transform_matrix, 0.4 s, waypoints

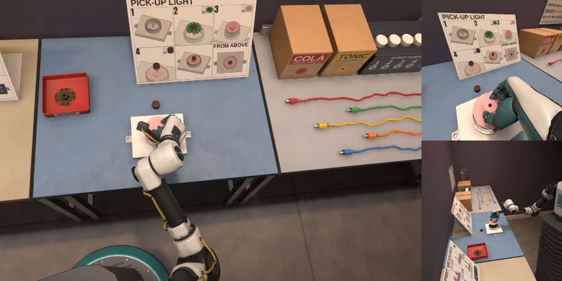R 501 -372 94, 46 32 -83, 57 -82 0, 17, tips 15 24 124, 15 69 125, 7 44 67, -10 41 59, -21 40 53. Base. Camera 82 -281 1075, 31 -22 -92, -32 -94 12
matrix: 0.682 0.566 0.464 0.501 0.469 -0.824 0.317 -0.372 0.561 0.002 -0.828 0.094; gripper: 0.017; thumb: 0.015 0.024 0.124; index: 0.015 0.069 0.125; middle: 0.007 0.044 0.067; ring: -0.010 0.041 0.059; little: -0.021 0.040 0.053
base: 0.000 0.000 0.000

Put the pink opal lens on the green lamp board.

matrix: 0.677 0.573 0.461 0.500 0.470 -0.820 0.328 -0.371 0.566 -0.006 -0.824 0.090; gripper: 0.002; thumb: 0.016 0.029 0.123; index: 0.016 0.064 0.124; ring: -0.011 0.042 0.058; little: -0.021 0.040 0.054
